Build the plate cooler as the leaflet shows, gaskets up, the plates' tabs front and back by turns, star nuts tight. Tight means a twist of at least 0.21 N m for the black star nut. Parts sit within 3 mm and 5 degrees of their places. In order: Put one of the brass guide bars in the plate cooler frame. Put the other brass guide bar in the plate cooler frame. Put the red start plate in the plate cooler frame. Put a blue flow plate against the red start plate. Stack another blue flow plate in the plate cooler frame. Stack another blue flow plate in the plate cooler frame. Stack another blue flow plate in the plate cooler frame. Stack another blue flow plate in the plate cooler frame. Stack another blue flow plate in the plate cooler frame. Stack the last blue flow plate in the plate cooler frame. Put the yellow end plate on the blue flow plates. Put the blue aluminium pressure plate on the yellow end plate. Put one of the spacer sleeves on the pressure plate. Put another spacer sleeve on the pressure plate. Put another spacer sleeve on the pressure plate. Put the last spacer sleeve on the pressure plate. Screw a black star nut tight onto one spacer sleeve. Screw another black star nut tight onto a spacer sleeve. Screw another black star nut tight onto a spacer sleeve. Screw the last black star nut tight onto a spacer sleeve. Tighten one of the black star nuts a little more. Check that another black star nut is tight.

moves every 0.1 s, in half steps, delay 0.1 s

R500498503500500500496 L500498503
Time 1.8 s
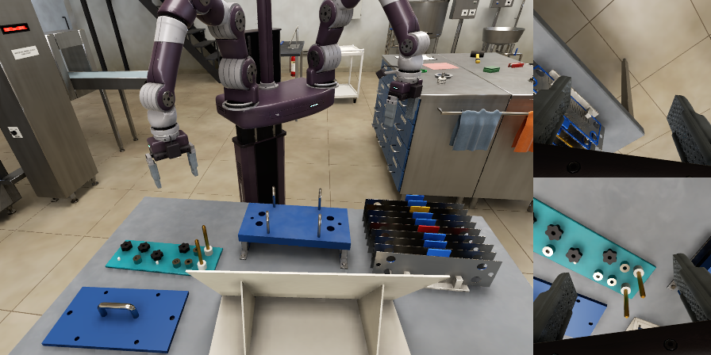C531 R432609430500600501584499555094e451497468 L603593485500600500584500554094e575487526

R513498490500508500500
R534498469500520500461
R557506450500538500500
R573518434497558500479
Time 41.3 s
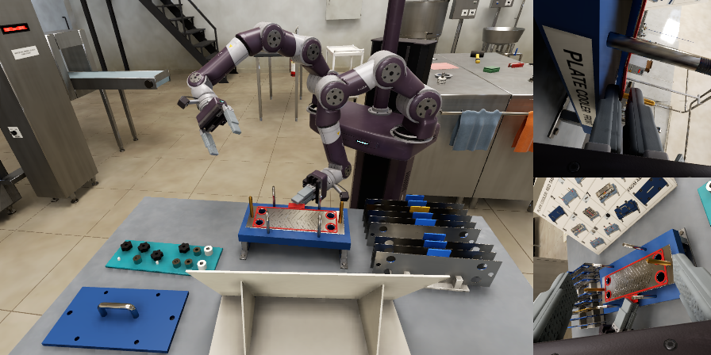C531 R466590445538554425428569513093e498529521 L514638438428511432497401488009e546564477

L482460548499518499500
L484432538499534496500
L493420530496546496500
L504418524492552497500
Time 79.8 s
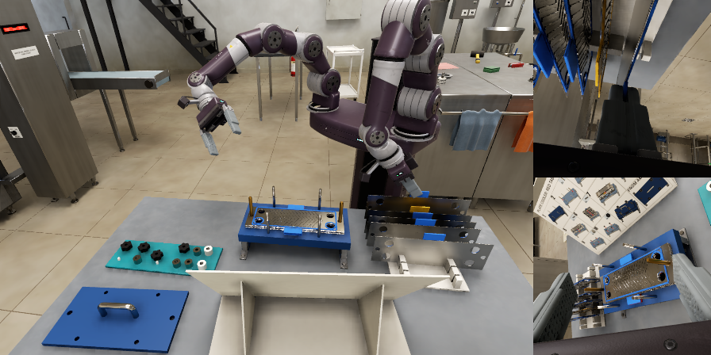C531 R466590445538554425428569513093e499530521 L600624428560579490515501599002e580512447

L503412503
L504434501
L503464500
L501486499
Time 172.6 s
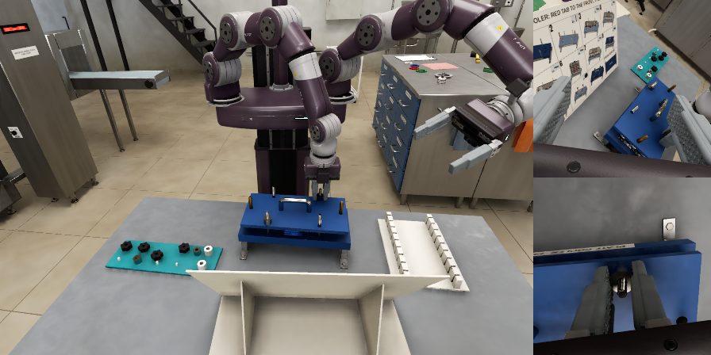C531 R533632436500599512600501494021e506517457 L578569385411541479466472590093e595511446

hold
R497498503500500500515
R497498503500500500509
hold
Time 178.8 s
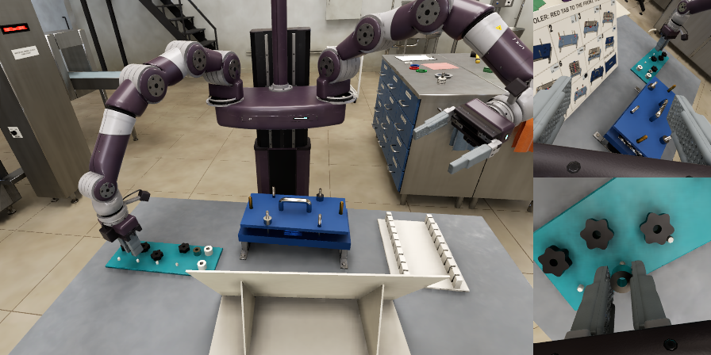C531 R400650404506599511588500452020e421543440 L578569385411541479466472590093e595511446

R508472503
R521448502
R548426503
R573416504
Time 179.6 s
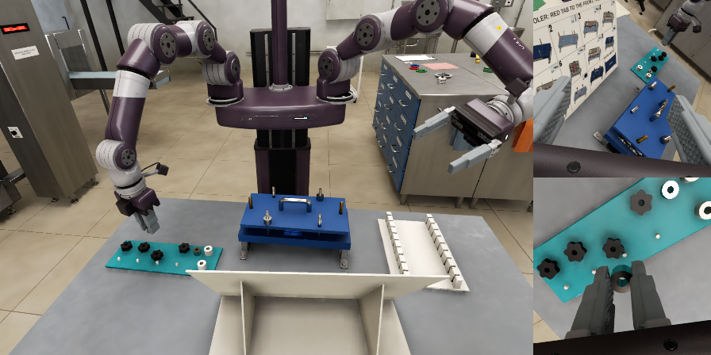C531 R419629404505599510588500452020e433519442 L578569385411541479466472590093e595511446

R613434504
R617442506
R622452504
R624460504
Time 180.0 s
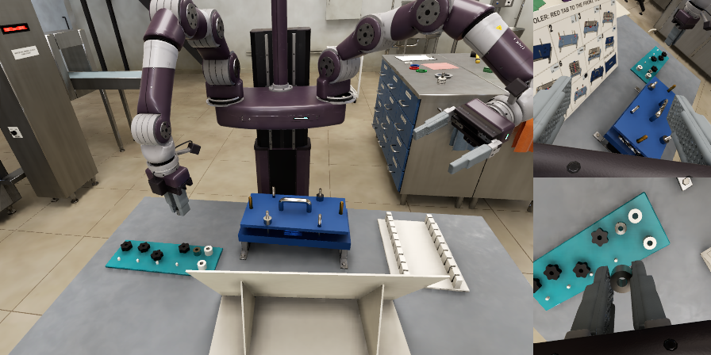C531 R442615404505599510588501452020e448506445 L578569385411541479466472590093e595511446

R627470504
R629480506
R630490504
R630494504
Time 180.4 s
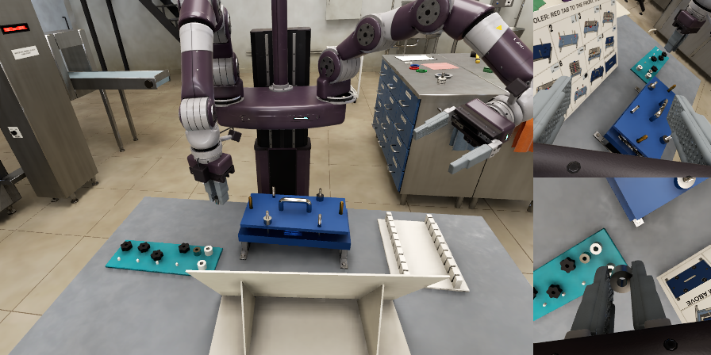C531 R468609405505599511588501452020e462501448 L578569385411541479466472590093e595511446

R630498504
R630500504
R630500504
R629500506
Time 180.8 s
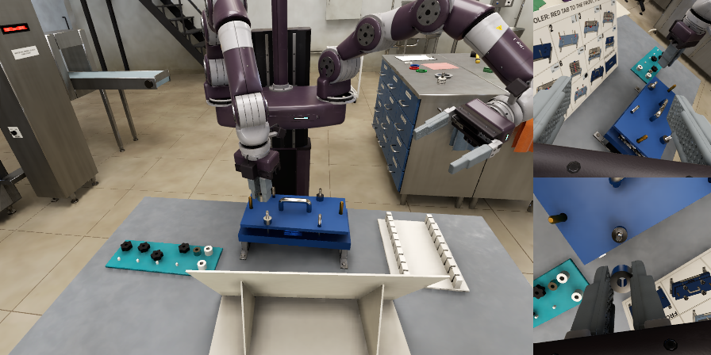C531 R495609405504599511588501452020e477503448 L578569385411541479466472590093e595511446

R626500506
R617504506
R590512504
R561520502
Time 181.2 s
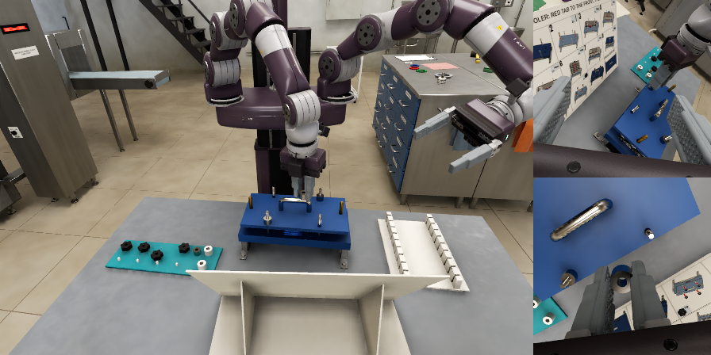C531 R520609406504599511588501452020e491509448 L578569385411541479466472590093e595511446

R530516502
hold
R500498503500500497500
hold
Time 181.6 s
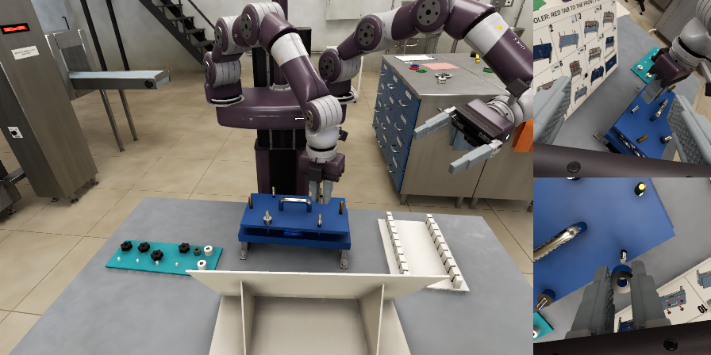C531 R529612406505599511588501452020e495514448 L578569385411541479466472590093e595511446

hold
R499524501
R496546501
R496550501
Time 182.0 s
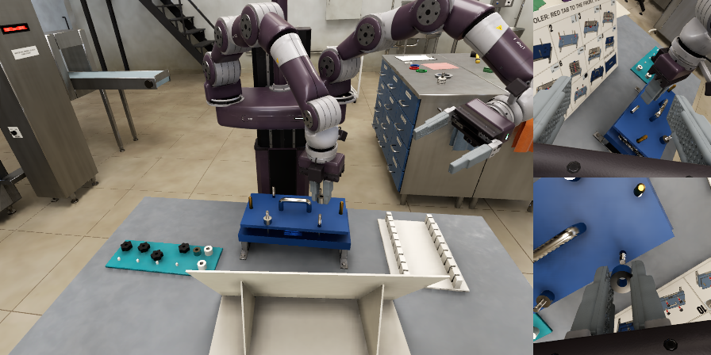C531 R529612406506599511588500452020e496515447 L578569385411541479466472590093e595511446

R497536503
R499526501
R499522501
R497530503
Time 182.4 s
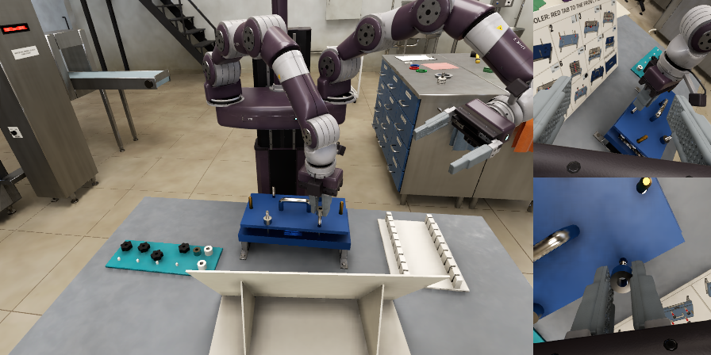C531 R529623406506599511588500452020e497521445 L578569385411541479466472590093e595511446

R497540503
R499536501
R499526501
R499516501
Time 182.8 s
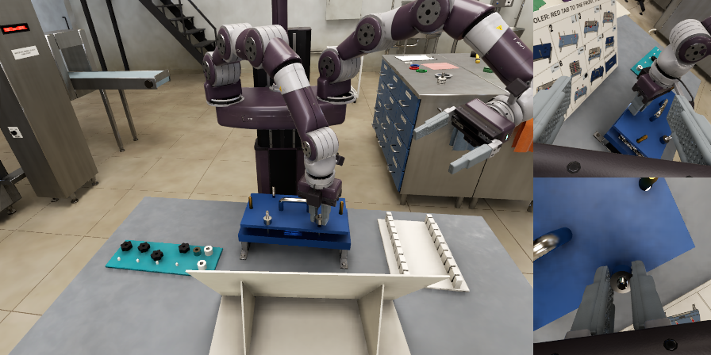C531 R528630406506599511588500452020e498526444 L578569385411541479466472590093e595511446

R499508501
hold
R497500503
hold
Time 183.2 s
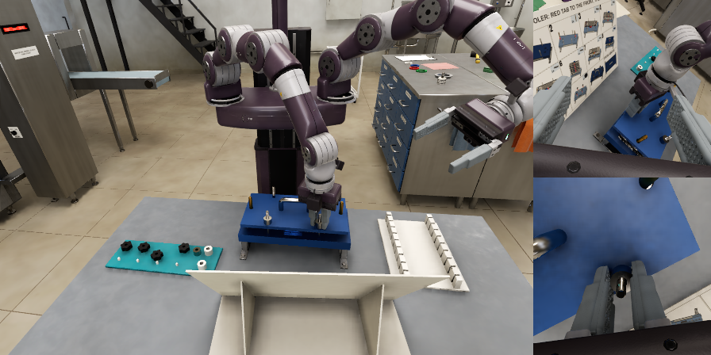C531 R528633406506599511588500452020e498528443 L578569385411541479466472590093e595511446

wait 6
R497498503500500500515
R497498503500500500510
hold
hold
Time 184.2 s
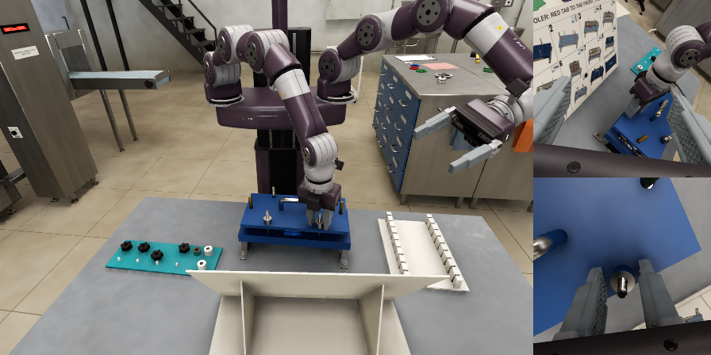C531 R528633406506599511588500452030e498528443 L578569385411541479466472590093e595511446

hold
hold
R497484503
R497458503
R483432503500504500500
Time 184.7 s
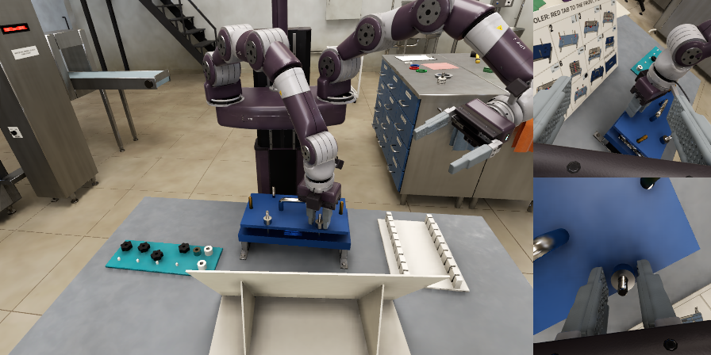C531 R528632406506599511588500452030e498527444 L578569385411541479466472590093e595511446

R456420507500510500500
R421434508500516500500
R388464509500520500500
R371488508501526501500
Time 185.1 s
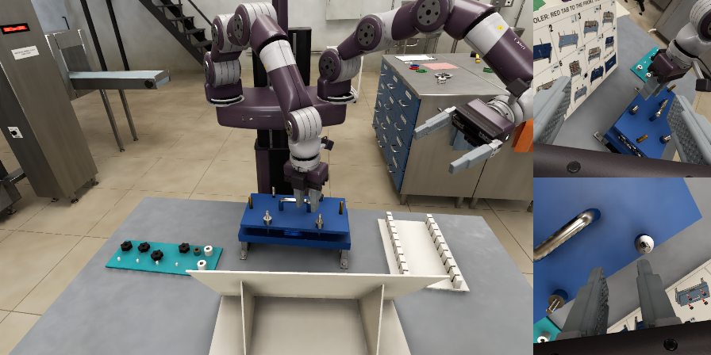C531 R517617407507599510584499445030e491514447 L578569385411540479466472590093e595511446

R366496508501530501500
R366498508501532501500
R366498511501534501500
R366502511500536503500
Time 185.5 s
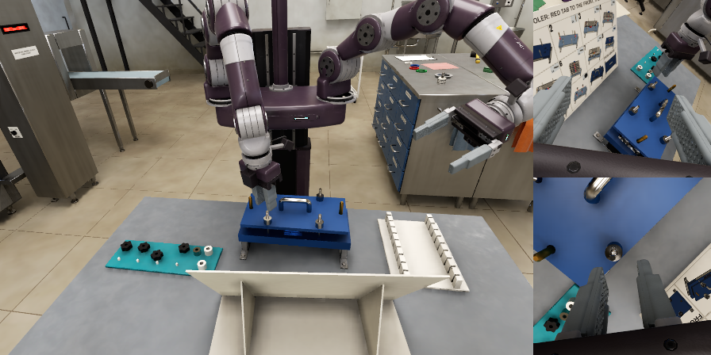C531 R494616408509599509572499431030e476506447 L578569385411541479466472590093e595511446

R364506510499536501500
R367518510501536501500
R370532510501534501500
R383556508500532503500e428534475 Le501504499
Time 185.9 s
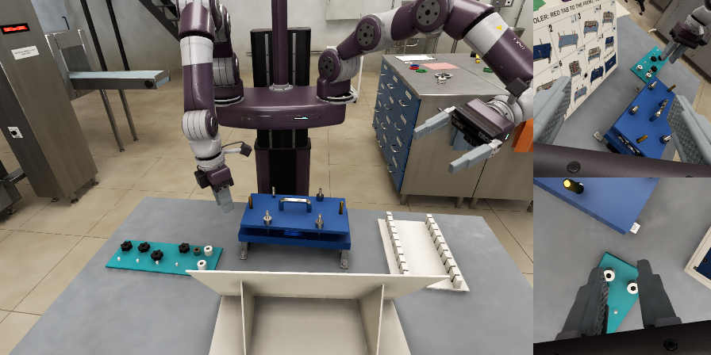C531 R467618409512599506552499415030e460504447 L578569385411541479466472590093e595511446

R401582507500530503500
R424602505500524503500
R442612504499518501500
R462604504499512501500
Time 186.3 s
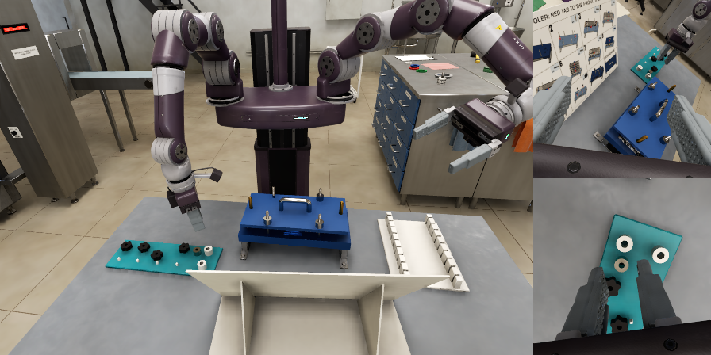C531 R447633410512599505534500406030e446515441 L578569385411541479466472590093e595511446

R476582504
R489552503497502503500
R494524503
R500506503
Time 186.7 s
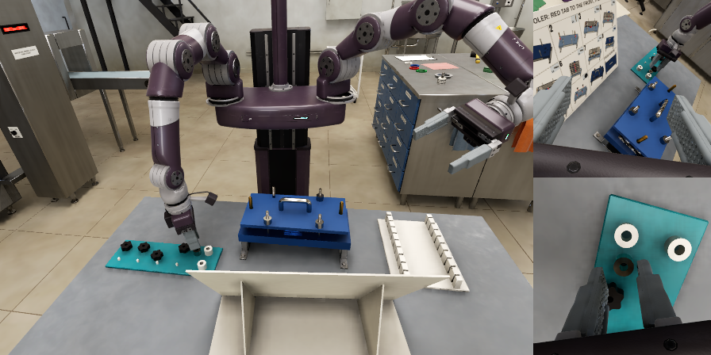C531 R441651410512599504528500404030e441530437 L578569385411541479466472590093e595511446

hold
hold
hold
R499514501
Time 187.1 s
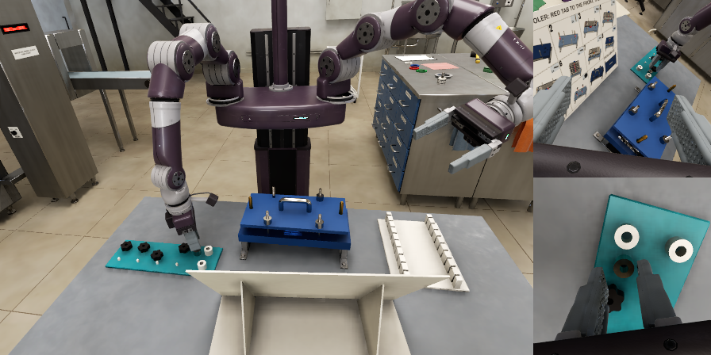C531 R442651410511599503528500404030e441530437 L578569385411541479466472590093e595511446

R500528500
R501534501
R501530501
R500520503
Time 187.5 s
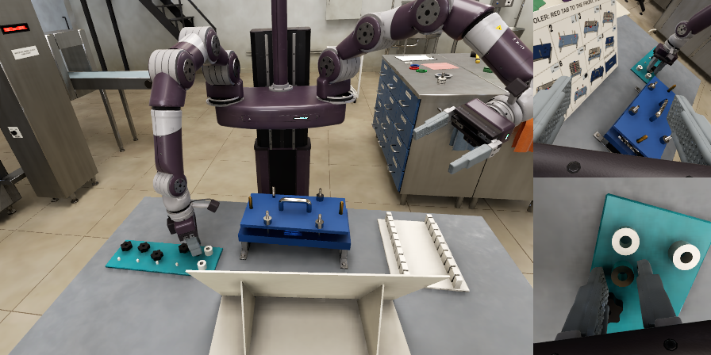C531 R442657410512599503528500404030e441535436 L578569385411541479466472590093e595511446

R499510501
hold
hold
R499498501501502499470
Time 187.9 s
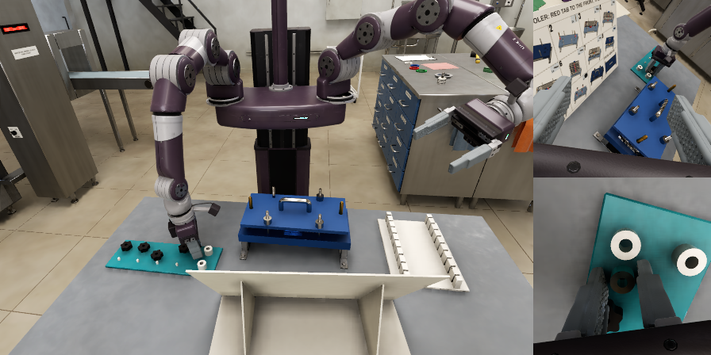C531 R442659410511599503528500404030e441538435 L578569385411541479466472590093e595511446

hold
R499498501499500499500
hold
R500496503500500500500
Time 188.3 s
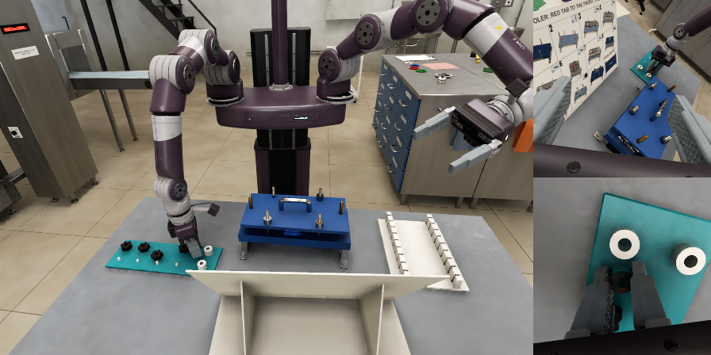C531 R442659410512599503528500404021e441538435 L578569385411541479466472590093e595511446

R500480503
R500464503
R499456501
R499462504
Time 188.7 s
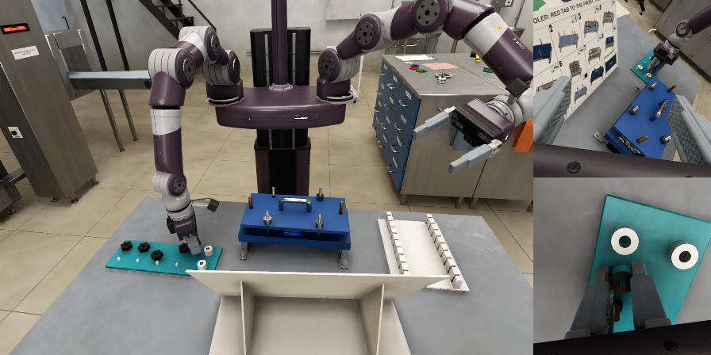C531 R442655410512599503528500404021e441534436 L578569385411541479466472590093e595511446

R499476501
R499490501
hold
hold
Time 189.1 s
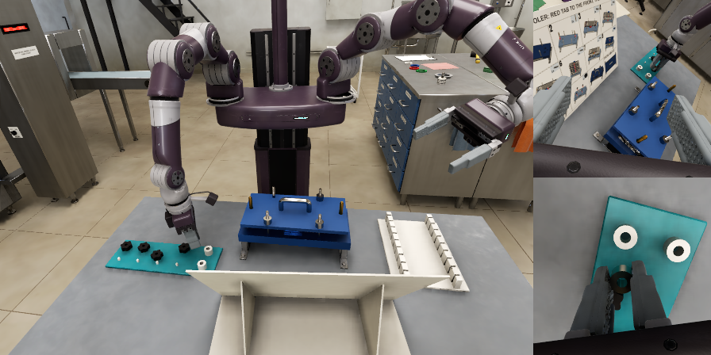C531 R442650410512599504528500404021e441530437 L578569385411541479466472590093e595511446

R501472504
R507442507
R520412514500498500500
R531394520
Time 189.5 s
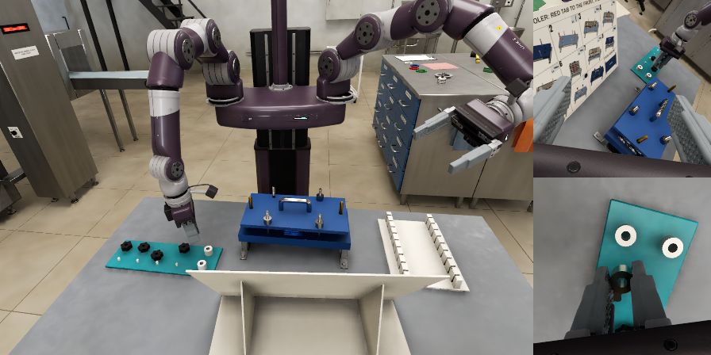C531 R443643411512599503528500404021e442524438 L578569385411541479466472590093e595511446

R542384526501496499500
R551386532501496499500
R566400539501496499500
R580416548501496499500
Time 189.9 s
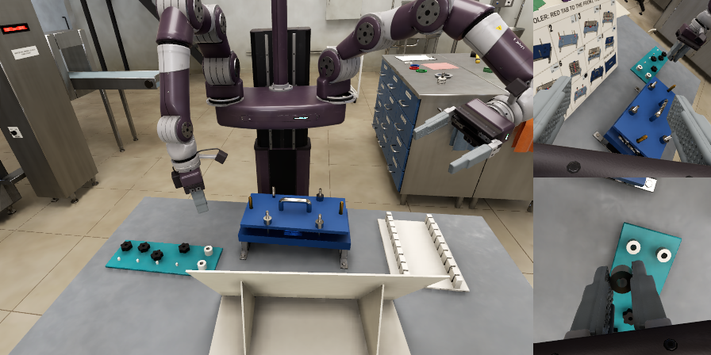C531 R452620416511599502530499405021e449504448 L578569385411541479466472590093e595511446

R597440556501494499500
R607462561503494497500
R612480564503496497500
R612492564503496497500
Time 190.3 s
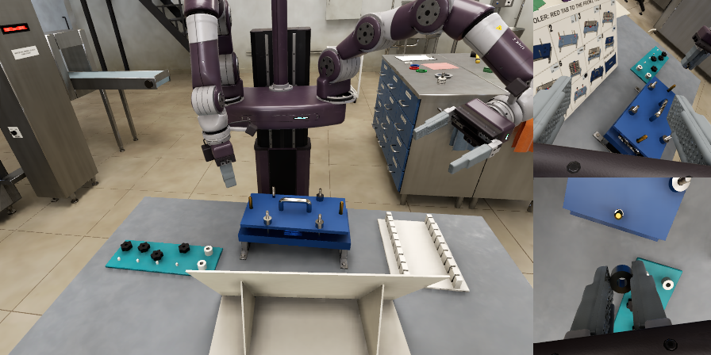C531 R469610425511599503533499406021e461492459 L578569385411541479466472590093e595511446

R610500564
R601504561
R577512548500498497500
R552518530
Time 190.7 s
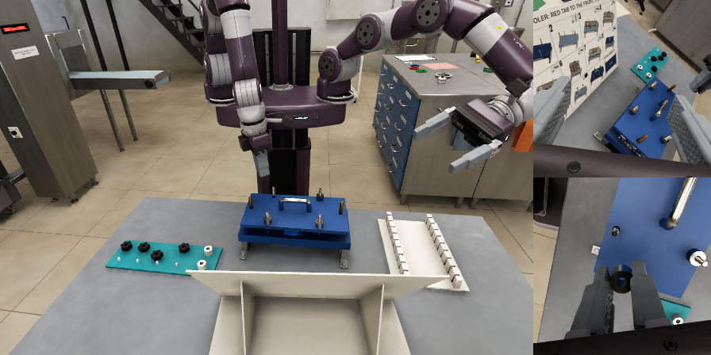C531 R493610439510599504535500406021e474489465 L578569385411541479466472590093e595511446

R525514517
hold
hold
hold
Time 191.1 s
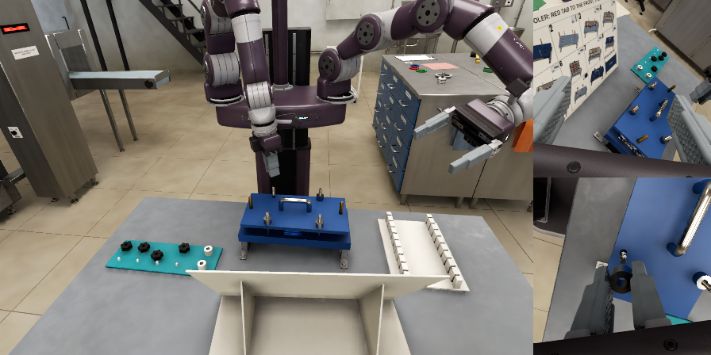C531 R498612441511599504536500407021e479491465 L578569385411541479466472590093e595511446

R501524501
R501548501
R501550501
R499536501
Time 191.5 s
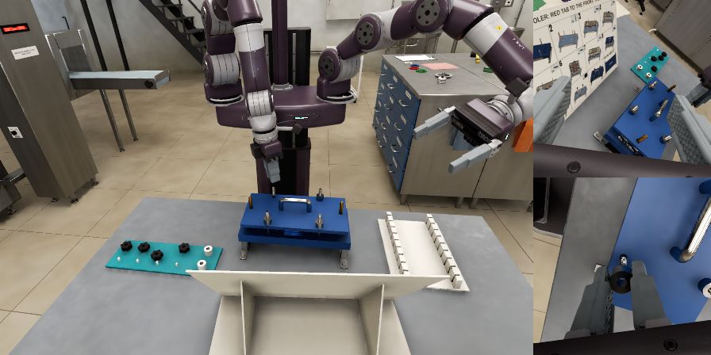C531 R499617441511599504536500407021e480495462 L578569385411541479466472590093e595511446

R497526503
R497522503
R499530501
R499540501
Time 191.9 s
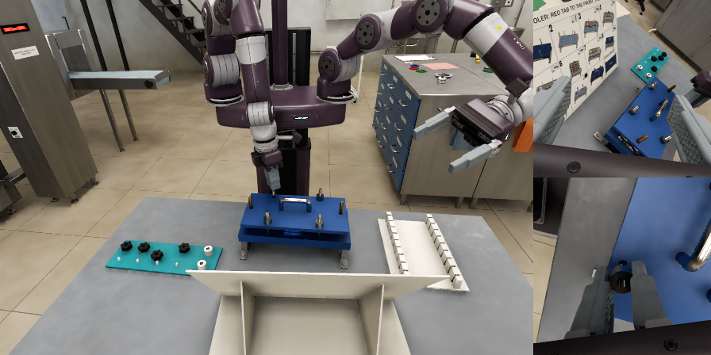C531 R499624441511599504536500407021e482500459 L578569385411541479466472590093e595511446

R499538501
R499528501
R500516503
R500510503
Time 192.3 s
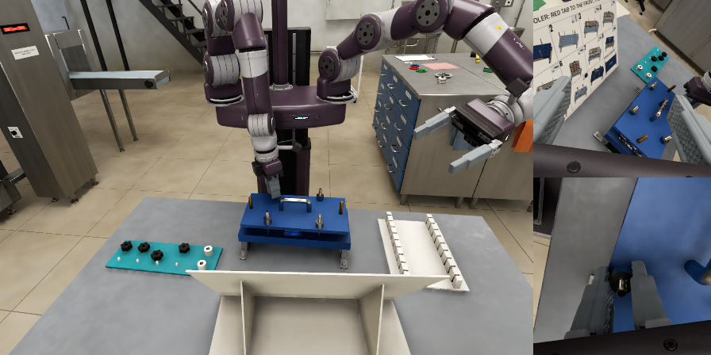C531 R499631441511599504536500407021e483507457 L578569385411541479466472590093e595511446

hold
hold
hold
R499500501501500499515
R499500501501500499509
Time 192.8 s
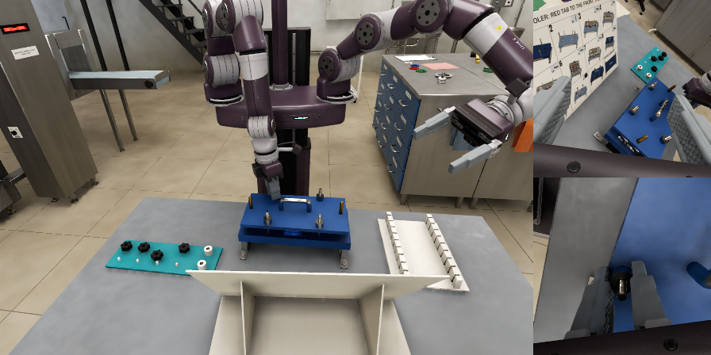C531 R499633441511599504536500407021e483508457 L578569385411541479466472590093e595511446

hold
hold
hold
hold
R500484503
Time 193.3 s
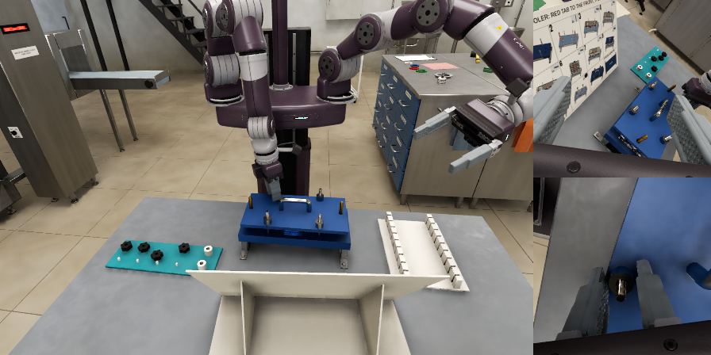C531 R499633441512599505536500407030e483509457 L578569385411541479466472590093e595511446

R500458503
R484434498499490501500
R461420488499470501500
R430434477497448503503
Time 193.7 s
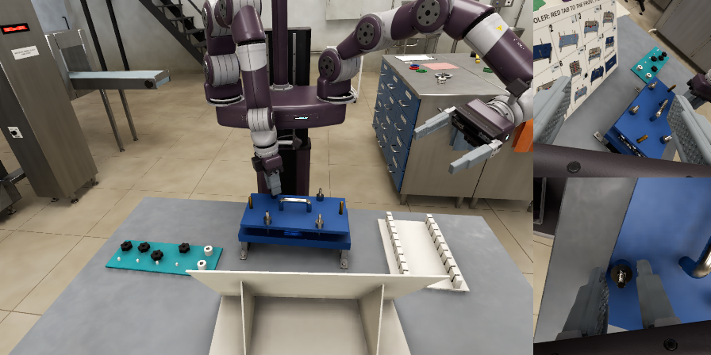C531 R498625441511599504538500407030e482502459 L578569385411541479466472590093e595511446

R400464463497428506500
R382490456497414506504
R376500453496404507500
R375504452493396507503
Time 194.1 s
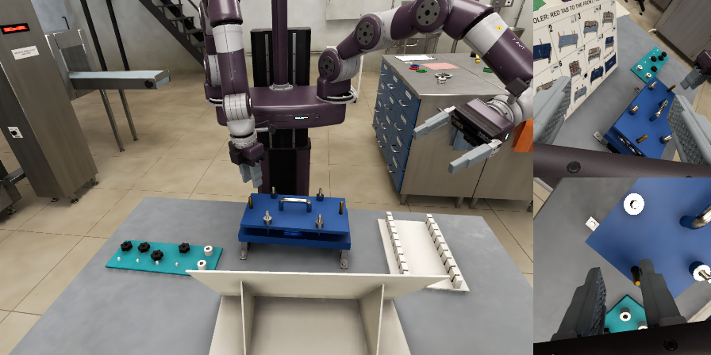C531 R480617434508599507576499435035e469496458 L578569385411541479466472590093e595511446

R376510453491392506500
R380526455493392504500
R385542456493394504500
R394562458493398504500
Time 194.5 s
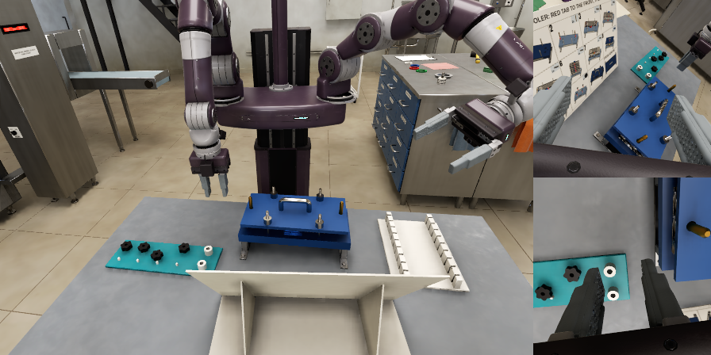C531 R456619424502600505600497504038e456500453 L578569385411541479466472590093e595511446

R409580464493406501500
R423594469493420501504
R435600477494436500500
R451592484496456501500
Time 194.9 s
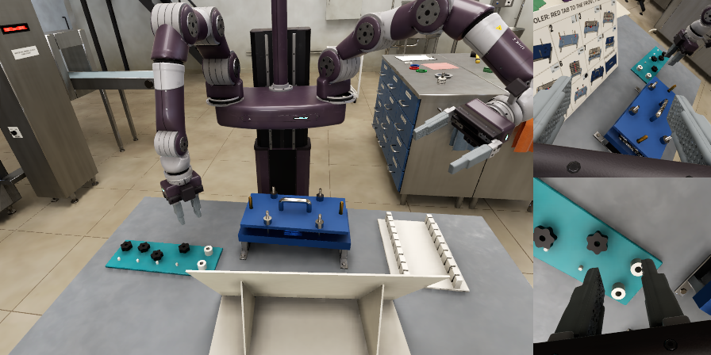C531 R438635416501600502576498565038e444514444 L578569385411541479466472590093e595511446

R472574491497480503497
R486548497
R496522501
hold
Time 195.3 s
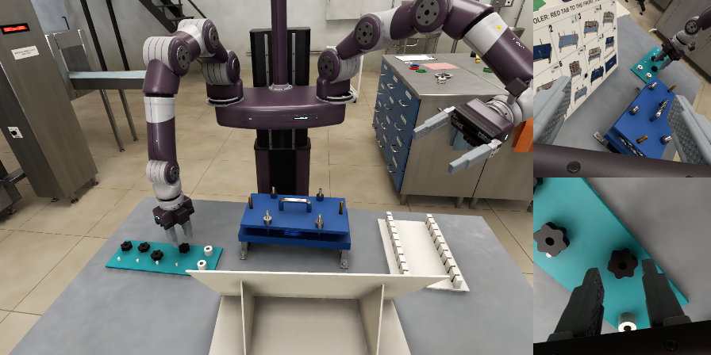C531 R431651413501600501562499578039e438529439 L578569385411541479466472590093e595511446

hold
hold
hold
hold
R500512500
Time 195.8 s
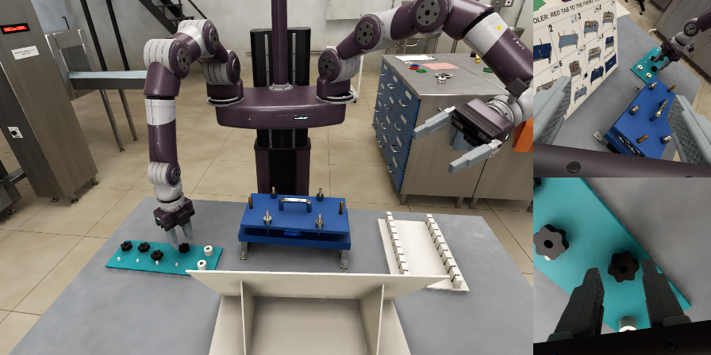C531 R431652413500600500563500578039e439529439 L578569385411541479466472590093e595511446

R503526500499500499500
R501532501
R500530503
R499520501
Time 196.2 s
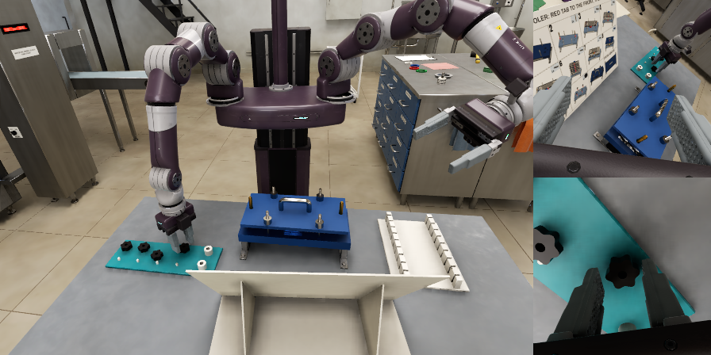C531 R431656413501600500562499578039e438533438 L578569385411541479466472590093e595511446

R499510501499500501500
hold
hold
hold
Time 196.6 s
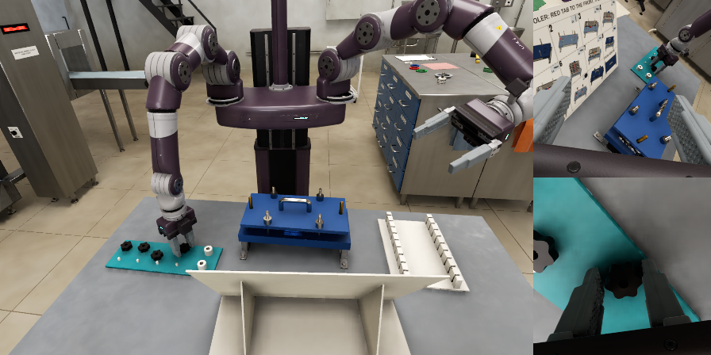C531 R431659413500600500563500578039e438536438 L578569385411541479466472590093e595511446

R499498501500500500461
hold
hold
hold
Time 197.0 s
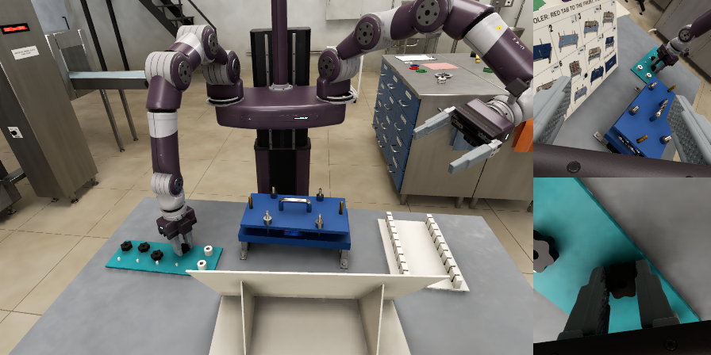C531 R431659413500600500563500578028e438536438 L578569385411541479466472590093e595511446

R500496503
R500480503
R500464503
R500458503
R500462503
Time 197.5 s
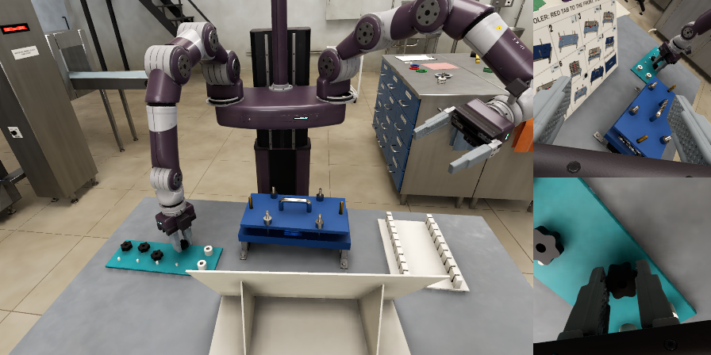C531 R431654413500600500563500578028e439533439 L578569385411541479466472590093e595511446

R499476501
hold
R499498501
hold
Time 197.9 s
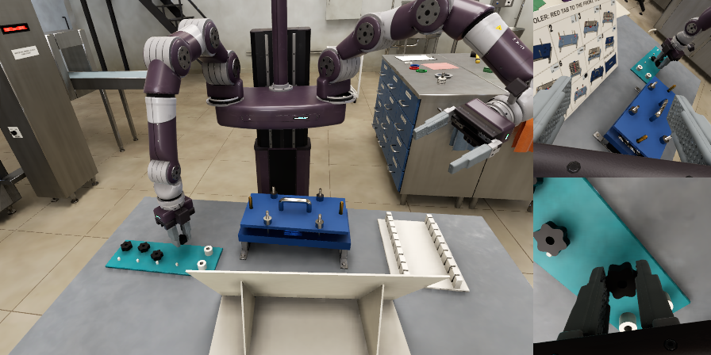C531 R431650413500600500563500578028e439528440 L578569385411541479466472590093e595511446

R500498503
hold
hold
R500498503
hold
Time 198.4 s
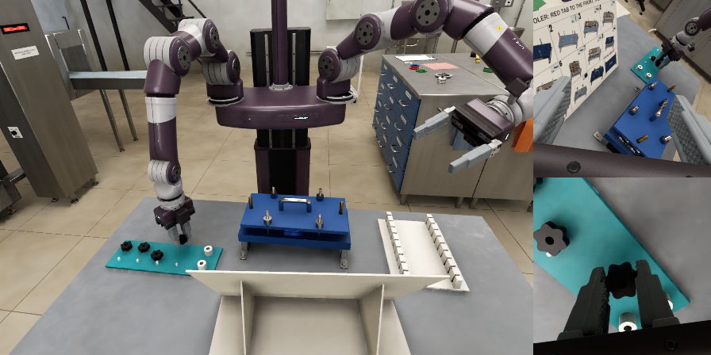C531 R431650413500600500563500578028e439528440 L578569385411541479466472590093e595511446

hold
R506470503
R511438503500492500500
R527406502500462500500
R541388502500430500500
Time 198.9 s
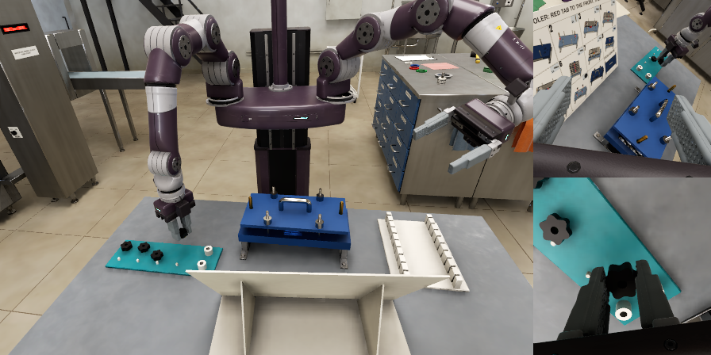C531 R433642413500600499559500581028e440523441 L578569385411541479466472590093e595511446

R554384501500404500500
R559392501503390500500
R571408501503384500500
R581426500500382500500
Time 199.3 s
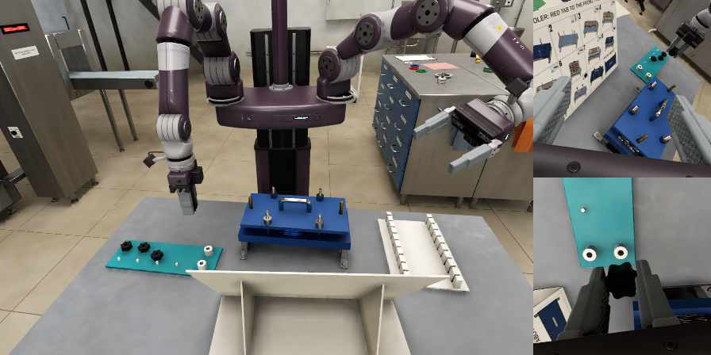C531 R443622413500600499504501600028e449504449 L578569385411541479466472590093e595511446

R592446500500382500500
R600462500500382500500
R610478499500382500500
R619490499501384499500
